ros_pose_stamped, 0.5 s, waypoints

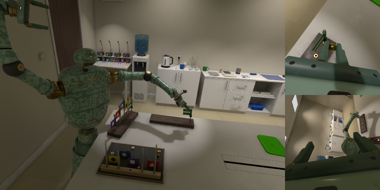R 207 -246 894, 25 95 -21, 46 -31 -84, 110. L 574 672 201, 39 59 -70, 83 -56 -1, 20. Base. Camera 1275 -552 901, -66 63 -40, 68 73 3
right_pose: {position: {x: 0.2075, y: -0.2461, z: 0.8942}, orientation: {x: -0.770, y: -0.112, z: -0.245, w: 0.578}}
right_gripper: {position: 0.1100}
left_pose: {position: {x: 0.5738, y: 0.6716, z: 0.2010}, orientation: {x: -0.815, y: -0.433, z: -0.338, w: 0.184}}
left_gripper: {position: 0.0196}
base: {forward: 0.0000, left: 0.0000, turn_left: 0.000}

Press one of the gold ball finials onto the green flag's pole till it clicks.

right_pose: {position: {x: 0.2079, y: -0.2456, z: 0.8941}, orientation: {x: -0.772, y: -0.113, z: -0.244, w: 0.575}}
left_pose: {position: {x: 0.5673, y: 0.7157, z: 0.2100}, orientation: {x: -0.816, y: -0.428, z: -0.343, w: 0.180}}
left_gripper: {position: 0.0003}
base: {forward: 0.0000, left: 0.0004, turn_left: -0.001}
